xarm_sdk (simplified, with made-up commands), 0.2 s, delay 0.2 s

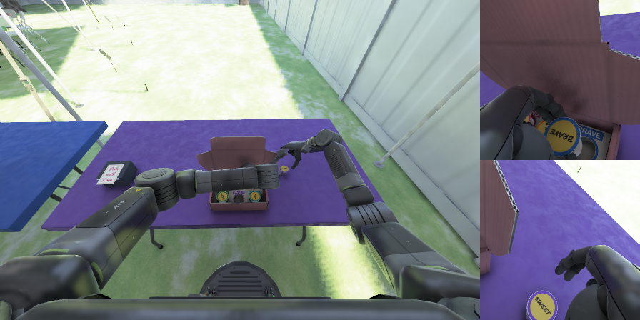R 581 -232 858, -12 17 -98, 83 56 0, 67, tips 15 6 124, 24 88 126, 6 88 125, -10 40 66, -21 39 60. L 473 -58 883, 22 -21 -95, -70 -71 0, 38, tips 15 -20 124, 24 -73 125, 6 -73 125, -11 -43 56, -22 -42 51. Base. Head 0 49. Camera 73 -3 1453, 66 0 -75, 0 -100 0
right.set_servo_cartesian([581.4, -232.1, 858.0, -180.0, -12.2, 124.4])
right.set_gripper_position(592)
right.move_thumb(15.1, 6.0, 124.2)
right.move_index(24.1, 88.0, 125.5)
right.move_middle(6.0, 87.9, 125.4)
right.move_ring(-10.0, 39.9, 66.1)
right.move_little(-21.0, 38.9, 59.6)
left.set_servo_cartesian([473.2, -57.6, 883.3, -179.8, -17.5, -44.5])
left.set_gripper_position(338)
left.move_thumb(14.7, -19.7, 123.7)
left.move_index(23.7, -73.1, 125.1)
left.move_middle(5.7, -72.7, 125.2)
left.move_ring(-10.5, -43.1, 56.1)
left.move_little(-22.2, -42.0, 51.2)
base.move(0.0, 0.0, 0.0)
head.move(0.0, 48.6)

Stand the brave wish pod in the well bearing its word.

right.set_servo_cartesian([581.5, -231.2, 858.0, -179.9, -12.1, 124.4])
right.set_gripper_position(597)
right.move_thumb(15.2, 6.2, 124.2)
right.move_index(24.0, 88.2, 125.5)
right.move_middle(6.0, 88.1, 125.4)
right.move_ring(-10.0, 39.8, 66.0)
right.move_little(-20.6, 39.0, 59.7)
left.set_servo_cartesian([482.7, -65.8, 855.9, -180.1, -17.8, -44.0])
left.set_gripper_position(206)
left.move_thumb(15.7, -27.8, 122.6)
left.move_index(23.6, -67.8, 124.6)
left.move_middle(6.5, -69.4, 123.7)
left.move_ring(-10.8, -43.4, 56.0)
left.move_little(-21.5, -41.2, 51.8)
base.move(0.0, -0.1, 0.0)
